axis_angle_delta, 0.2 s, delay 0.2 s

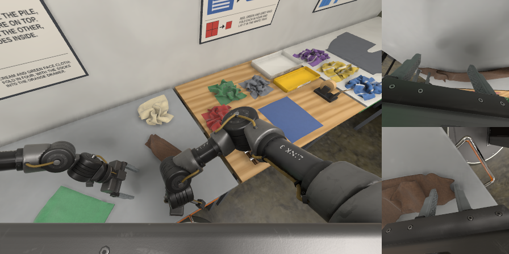R 258 61 835, 6 12 -99, -100 3 -6, 35. L 322 241 878, 0 -50 -86, 100 0 0, 100. Base. Head 0 54. Camera 122 0 1561, 58 0 -81, 0 -100 0

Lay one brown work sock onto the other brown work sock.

right position: 0.1 0.0 -0.1; rotation: -0.14 -0.99 0.03 0.4; gripper: 3.7
left position: 0.0 0.0 0.0
base: 0.0 0.0 0.0
head: 0.1 0.0
